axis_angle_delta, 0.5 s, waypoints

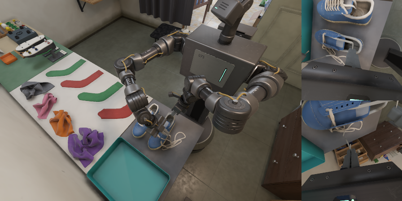R 512 3 172, -27 54 -80, -96 -7 27, 1. L 373 -47 140, 27 -24 -93, -96 -7 -26, 0. Base. Camera 767 147 920, -41 -39 -83, -65 76 -4

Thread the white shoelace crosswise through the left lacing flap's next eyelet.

right position: 0.4 0.0 -2.9; rotation: -0.69 0.72 0.02 1.4; gripper: 0.0
left position: 0.0 0.0 0.0; gripper: 0.0
base: 0.0 0.0 0.0
